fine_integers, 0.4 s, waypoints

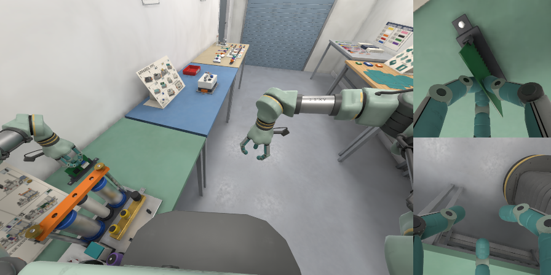R 487 -176 1025, 0 0 -100, -89 45 0, 47, tips 0 -31 146, 28 16 146, -27 16 146. L 446 651 934, 0 0 -100, 24 97 0, 0, tips 0 11 146, 6 -3 146, -5 -3 146. Base. Camera 107 7 1493, 70 4 -72, 5 -100 0
48740,-17590,102533,-16419,26778,-50,4695,0,-3131,14632,2759,1575,14618,-2683,1622,14633,44589,65074,93366,-3864,-31152,2,0,0,1053,14626,612,-279,14591,-515,-272,14649,0,0,0

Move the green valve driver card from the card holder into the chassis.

48750,-17597,102529,-16424,26781,-39,4706,0,-3101,14659,2788,1562,14628,-2634,1666,14633,44945,62494,99067,-4223,-31099,10,2111,0,-1100,13359,-1860,1099,12622,2061,1216,12471,11,-1,-2
